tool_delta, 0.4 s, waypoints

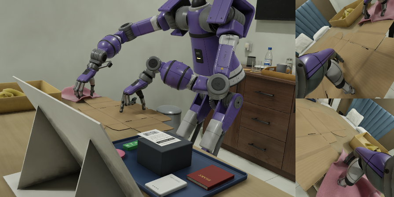R -300 399 1560, 0 100 0, -59 0 -81, 57, tips 15 12 125, 21 84 126, 4 84 125, -12 82 122. L -52 398 1353, 6 100 1, 96 -7 28, 62, tips 15 5 124, 15 -99 126, 6 -43 75, -10 -40 66. Base. Camera 417, 1 25 97, 100 -4 0

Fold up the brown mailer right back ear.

R500500500500500500471t500519497i500487499m500490499r500491500 L500500501499500500501t500500500i500500500m500500500r500501500 B500500500
